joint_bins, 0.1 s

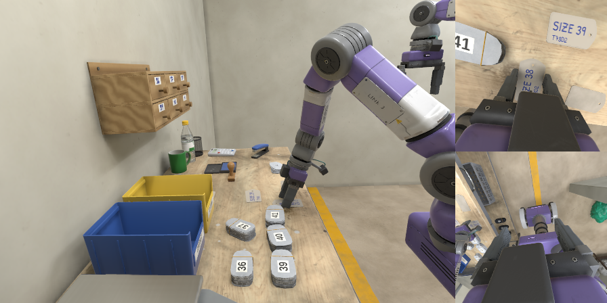R joints -47 34 -14 66 -9 92 35, 427 44 1215, 0 0 -100, 0 -100 0, 94. L joints 46 23 13 120 -76 39 119, 326 472 896, -1 35 -94, 100 2 0, 53. Torso joints 233. Camera -478 563 1320, 95 11 -29, 9 -99 -7

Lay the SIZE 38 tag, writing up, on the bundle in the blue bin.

128 128 128 128 128 128 128 255 128 125 129 128 132 129 124 133 128
